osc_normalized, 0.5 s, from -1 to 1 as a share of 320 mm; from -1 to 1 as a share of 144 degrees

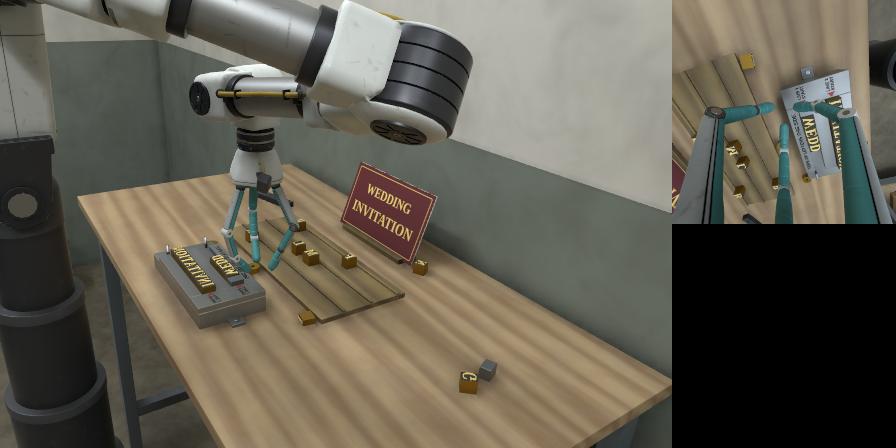R 337 -28 80, -1 -1 -100, -68 73 0, 33, tips 0 -23 199, 20 12 200, -20 12 199. Base. Camera -25 -812 529, 51 76 -40, 84 -54 3

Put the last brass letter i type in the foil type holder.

[0.061, -0.193, -0.122, 0.003, -0.008, -0.104, 0.62, 0.000, 0.000, 0.000, 0.000, 0.000, 0.000, 0.000, 0.000, 0.000, 0.000, 0.000, 0.000]
